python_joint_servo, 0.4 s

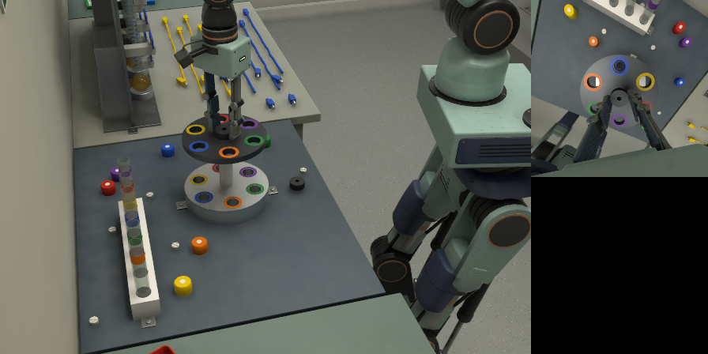R joints -6 28 0 103 0 48 -49, 514 50 188, 0 1 -100, 81 -58 0, 36. Torso joints 420. Camera 462 1125 853, -2 -80 -59, -100 3 -1
arm.servo_j([-0.105, 0.497, -0.003, 1.801, 0.008, 0.842, -0.851])
arm.gripper.move(0.036)
torso.move(0.420)

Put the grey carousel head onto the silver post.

arm.servo_j([-0.087, 0.505, 0.010, 1.798, 0.002, 0.836, -0.914])
arm.gripper.move(0.026)
